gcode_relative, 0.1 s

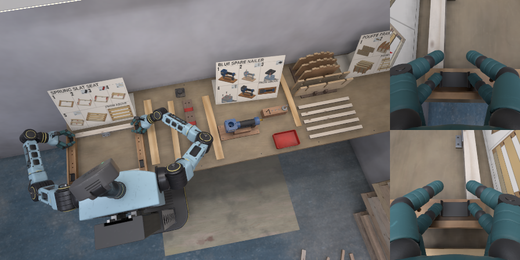R 457 2 64, -1 80 -59, 100 1 0, 29, tips 19 -23 131, 19 22 131, -19 28 132, -19 -27 132. L 455 393 61, 2 -64 -77, -100 -1 -2, 28, tips 19 22 131, 19 -22 131, -19 -27 132, -19 28 132. Base. Camera -72 -264 1400, 31 -7 -95, -20 -98 1

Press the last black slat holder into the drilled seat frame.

T1 G91 G1 X0.0 Y0.0 Z0.0 A0.0 B0.0 C0.0 S29.2
T2 G91 G1 X0.3 Y0.2 Z-0.3 A0.0 B0.0 C0.0 S28.6
